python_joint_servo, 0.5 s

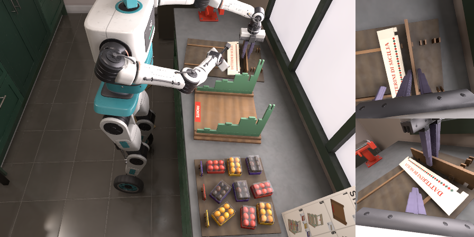R joints 65 -15 -97 51 68 -25 33, 500 311 846, 28 72 -64, 69 -61 -39, 0. L joints 85 25 -109 29 -74 76 -88, 631 362 864, 1 0 -100, 100 -1 1, 20. Torso joints 398. Base. Camera 333 -893 1816, -4 61 -79, 99 11 4
right.servo_j([1.128, -0.270, -1.689, 0.886, 1.185, -0.435, 0.580])
right.gripper.move(0.000)
left.servo_j([1.480, 0.437, -1.895, 0.505, -1.292, 1.321, -1.529])
left.gripper.move(0.020)
torso.move(0.398)
base.move(0.000, 0.000, 0.000)

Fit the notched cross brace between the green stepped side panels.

right.servo_j([1.127, -0.272, -1.690, 0.880, 1.190, -0.438, 0.574])
left.servo_j([1.505, 0.434, -1.898, 0.596, -1.303, 1.320, -1.438])
